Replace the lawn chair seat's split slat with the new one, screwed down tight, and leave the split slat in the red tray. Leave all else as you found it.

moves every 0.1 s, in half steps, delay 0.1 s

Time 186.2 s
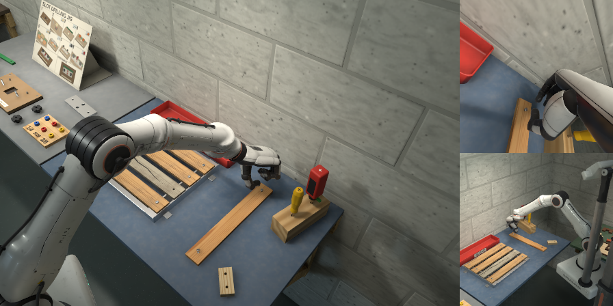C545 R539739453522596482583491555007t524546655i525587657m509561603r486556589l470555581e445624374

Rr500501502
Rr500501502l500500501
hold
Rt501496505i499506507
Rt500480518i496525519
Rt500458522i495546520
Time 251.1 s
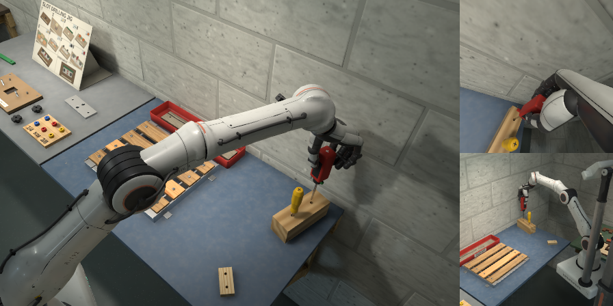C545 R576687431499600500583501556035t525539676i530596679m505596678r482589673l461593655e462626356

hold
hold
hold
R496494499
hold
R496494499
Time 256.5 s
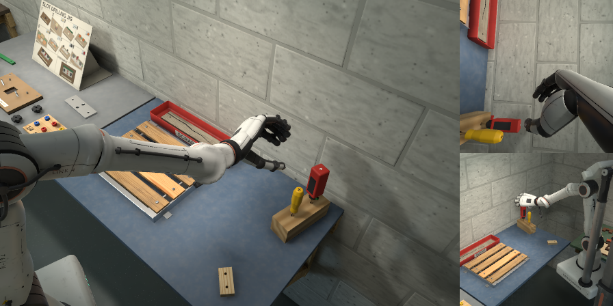C545 R543681432583555514497478598061t522525677i530607678m506608678r482608673l461611655e423596336

hold
R501498496
hold
hold
hold
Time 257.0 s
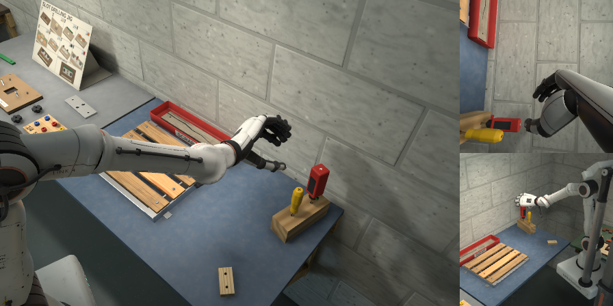C545 R543681432583555514497478598061t522525677i530607678m506608678r482608673l461611655e423596336

hold
hold
hold
hold
hold
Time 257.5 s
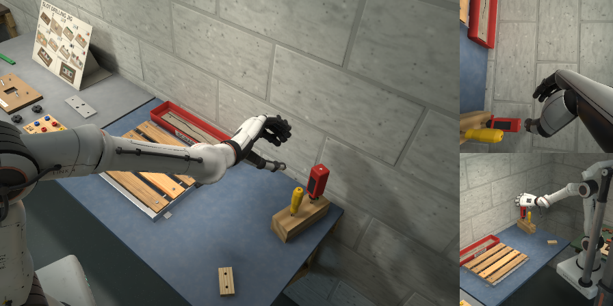C545 R543681432583555514498478598061t522525677i530607678m506608678r482608673l461611655e423596336

done
